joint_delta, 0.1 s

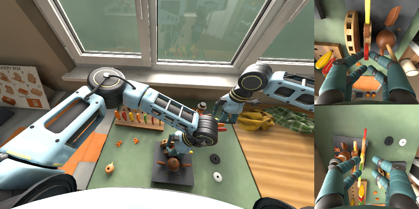R joints 109 67 -109 120 96 -86 -128, 412 -260 219, 0 0 -100, -100 0 0, 24, tips 19 -20 131, 19 20 131, -19 20 131, -19 -20 131. L joints 92 -9 -105 99 -87 94 -72, 282 -47 138, 3 35 -94, -100 -1 -4, 8, tips 19 12 131, 19 -12 132, -19 -6 131, -19 10 131. Torso joints 689. Base. Camera 129 5 633, 62 6 -78, 9 -100 0

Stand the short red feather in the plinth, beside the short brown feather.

R500500500500500500500501t500500500i500501500m500500500r500500500 L514505519508515515501523t500513500i500488499m500484500r500512500 B500500500
